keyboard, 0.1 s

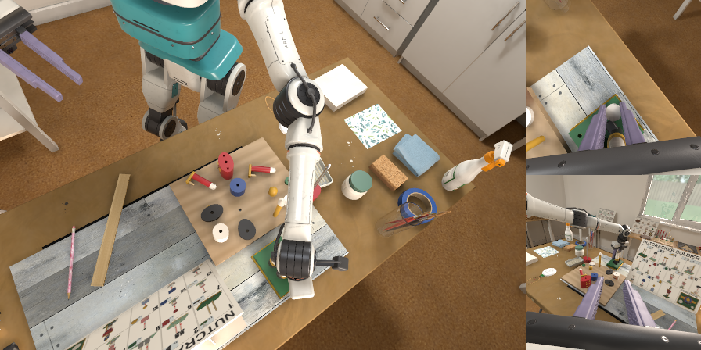R -337 464 393, 80 40 -45, -49 0 -87, 40. L 181 753 84, 26 97 2, 11 -1 -99, 26. Base. Camera 801, 10 90 43, 99 -11 0

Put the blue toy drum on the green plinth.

L> z11
